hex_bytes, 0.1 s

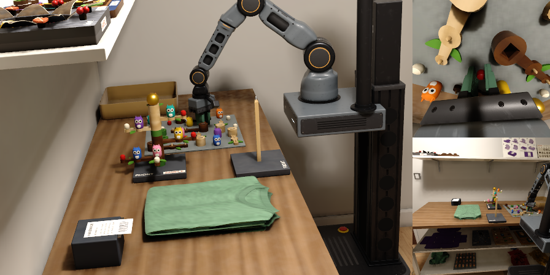R -68 753 2230, 0 100 0, -74 0 -68, 16. Base. Camera 1594, -3 34 94, 100 8 0

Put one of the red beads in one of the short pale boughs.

81B8247A880080080EE6E800800800
